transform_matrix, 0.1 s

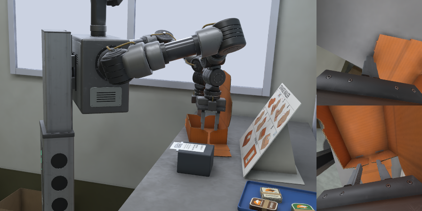R 475 -168 78, -2 1 -100, 93 -38 -2, 42. L 609 203 20, 4 12 -99, -33 -94 -12, 0. Base. Camera -255 -1545 500, 34 92 -22, 94 -33 4
right matrix: 0.378 0.926 -0.018 0.475 0.926 -0.377 0.009 -0.168 0.001 -0.020 -1.000 0.078; gripper: 0.042
left matrix: 0.942 -0.332 0.044 0.609 -0.335 -0.935 0.117 0.203 0.002 -0.125 -0.992 0.020; gripper: 0.000
base: 0.000 0.000 0.000

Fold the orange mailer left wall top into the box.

right matrix: 0.379 0.925 -0.026 0.475 0.925 -0.379 0.010 -0.170 0.000 -0.028 -1.000 0.066; gripper: 0.045
left matrix: 0.939 -0.342 0.020 0.607 -0.343 -0.937 0.067 0.195 -0.004 -0.070 -0.998 0.036
